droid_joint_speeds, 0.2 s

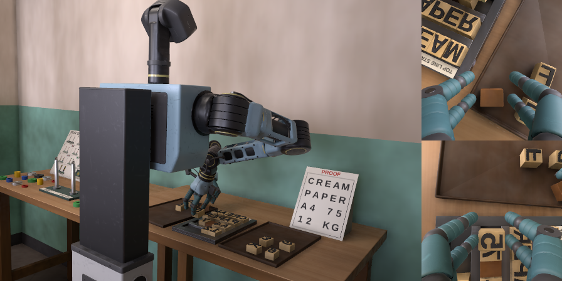R joints 77 19 -109 113 -123 51 -78, 334 78 69, 9 41 -91, 99 1 10, 36, tips 19 -26 131, 19 26 131, -19 26 131, -19 -26 131. L joints 61 23 -71 56 -94 96 144, 485 150 54, -42 -19 -89, -41 91 0, 47, tips 19 31 131, 19 -31 131, -19 -31 131, -19 32 131. Torso joints 787. Base. Camera -718 -772 484, 79 60 -12, 60 -80 4

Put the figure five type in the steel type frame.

[0.00, -0.03, 0.00, 0.00, -0.03, 0.04, 0.06, 0.68, 0.000, 0.000, 0.000, 0.000, 0.000, 0.000, 0.000, 0.000, 0.000, 0.000, 0.005, 0.000, 0.00, 0.00, 0.00, 0.00, 0.00, 0.00, 0.00, 0.58, 0.000, 0.000, 0.000, 0.000, 0.000, 0.000, 0.000, 0.000, 0.000, 0.000, 0.000, 0.000, 0.000, 0.000, 0.000, 0.00]
